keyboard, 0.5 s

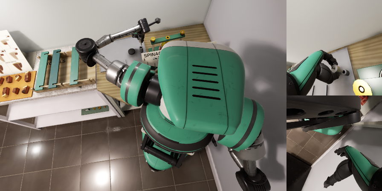R 350 993 107, 24 46 -86, -3 89 46, 96, tips 15 -12 123, 21 106 124, 4 106 125, -13 107 122, -28 104 102. L -81 782 767, 0 100 0, 50 0 -87, 21, tips 15 -28 124, 24 -64 125, 7 -64 125, -9 -41 58, -21 -40 52. Base. Camera 1778, -7 91 40, 100 8 0

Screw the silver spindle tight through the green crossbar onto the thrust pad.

L> d41 r79 s4 q17 x15 thumb 0 2 1 index 0 -1 0 middle 0 -2 1 ring -1 -1 0 little 0 -1 -1
